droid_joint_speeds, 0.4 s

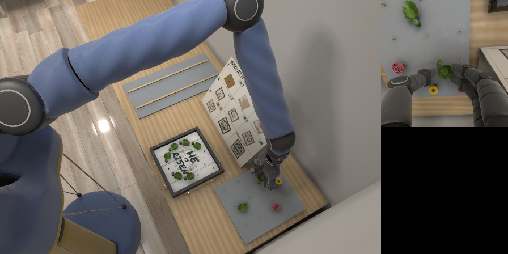R joints 134 66 107 96 29 10 91, 21 -945 65, -4 -1 -100, 98 21 -4, 29, tips 0 -27 176, 15 24 178, -15 25 178. Torso joints 849. Base. Camera -342 -615 1187, 50 -3 -87, -9 -100 -2

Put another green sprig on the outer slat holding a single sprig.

[0.00, -0.11, -0.03, 0.52, 0.08, -0.37, -0.21, 0.91, 0.000, 0.003, -0.001, 0.000, -0.003, 0.000, 0.000, -0.002, 0.001, 0.000, 0.000, 0.000, 0.002]
